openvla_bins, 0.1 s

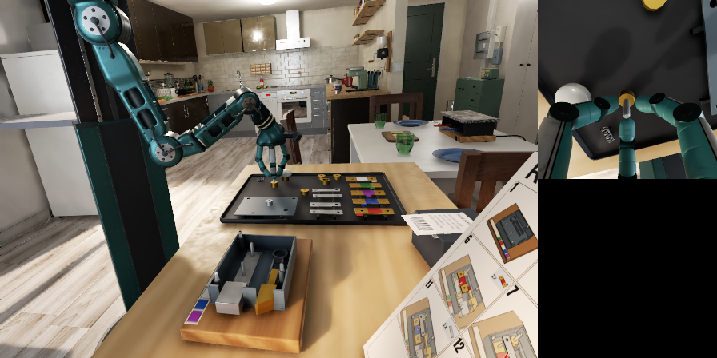R 15 -20 976, 8 94 32, -86 23 -45, 24, tips 0 -20 152, 17 10 153, -17 10 153. Base. Camera 1154, -7 -94 -33

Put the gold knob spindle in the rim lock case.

128 128 128 128 128 128 29 128 130 128 126 127 128 130 127 128 128 128 128
